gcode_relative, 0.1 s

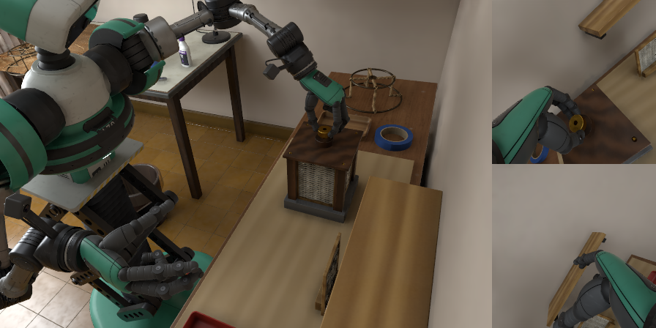R 509 -256 1144, 66 74 9, 75 -65 -10, 96, tips 15 -12 123, 23 106 124, 6 106 125, -10 40 67, -22 39 60. L 583 219 1029, 0 -1 -100, -99 11 0, 25, tips 15 -27 124, 24 -67 125, 6 -67 125, -10 -41 57, -21 -40 52. Base. Camera 771 -498 1533, -39 67 -63, 90 43 -10

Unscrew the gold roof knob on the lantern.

T2 G91 G1 X0.0 Y0.0 Z0.0 A-0.1 B-0.1 C11.7 S9.9
T2 M100 (little) -0.7 -1.4 -1.4
